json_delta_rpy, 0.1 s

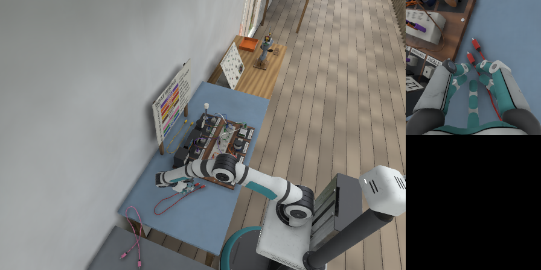R 614 -68 849, -39 -51 -77, 46 61 -64, 27, tips 0 -21 147, 20 -7 147, 12 17 146, -13 18 147, -21 -7 147. Base. Camera 299 633 2196, 22 -62 -76, -93 -38 4

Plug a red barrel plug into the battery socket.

{"arm": {"position": {"x": -5.7, "y": -7.0, "z": -2.1}, "rotation": {"roll": -0.1, "pitch": 0.1, "yaw": -1.0}, "grip": 0.19, "thumb": {"thumb_x": 0.0, "thumb_y": -1.7, "thumb_z": 0.8}, "index": {"index_x": 1.0, "index_y": -1.0, "index_z": 0.0}, "middle": {"middle_x": 1.8, "middle_y": 1.6, "middle_z": -0.7}, "ring": {"ring_x": -1.0, "ring_y": 0.0, "ring_z": 0.0}}}
